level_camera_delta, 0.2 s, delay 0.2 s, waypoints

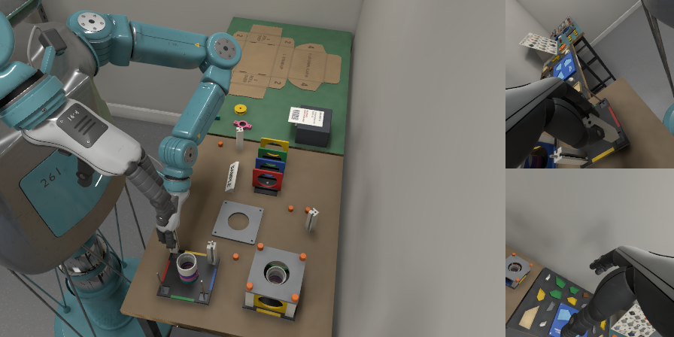R -146 405 298, 0 100 0, 92 0 -38, 96, tips 15 -12 123, 21 106 124, 4 106 125. L -178 877 521, -4 100 0, 7 0 100, 16, tips 15 -29 124, 21 -58 126, 4 -60 126. Base. Camera 997, 2 76 65, 100 -3 0

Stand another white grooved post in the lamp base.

R500500500500500500500 L500527500500503500485t501489497i499509497m500503499 B500500500
